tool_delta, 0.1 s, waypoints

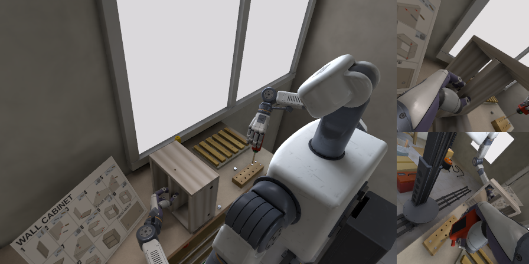R 312 839 945, -3 100 -9, -44 -10 -89, 36, tips 8 18 123, 21 67 126, 4 70 127, -13 61 122, -27 86 110. L -69 907 694, 73 18 66, 67 3 -74, 10, tips 19 -35 124, 25 -60 126, 7 -60 125, -10 -43 56, -22 -42 51. Base. Camera 1031, 2 64 77, 100 -4 0

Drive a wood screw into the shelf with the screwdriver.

R500500503500500501486t501534490i499479493m500485495r501495498l500500500 L494502500499499499490t495477491i497517494m498514493r500500500l500500500 B500499500
